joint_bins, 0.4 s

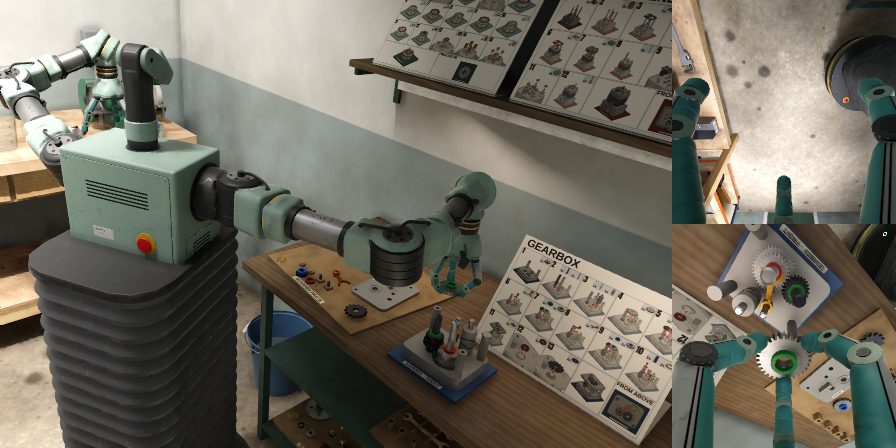R joints 88 109 -79 94 -131 123 53, 212 -669 197, 1 0 -100, 34 94 1, 45, tips 0 -27 145, 23 14 145, -34 19 146. L joints 119 64 -99 87 -130 138 -118, 460 449 321, 0 0 -100, 0 -100 0, 142, tips 0 82 147, 71 -41 147, -71 -41 147. Torso joints 355. Base. Camera -868 -699 842, 86 25 -44, 32 -94 9

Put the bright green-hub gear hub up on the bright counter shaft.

121 143 132 121 133 126 80 55 128 128 128 128 128 128 128 128 128 128 128 128 128 128 128 128 255 128 128 128 128 128 128 128 128 128 128 128 128 128
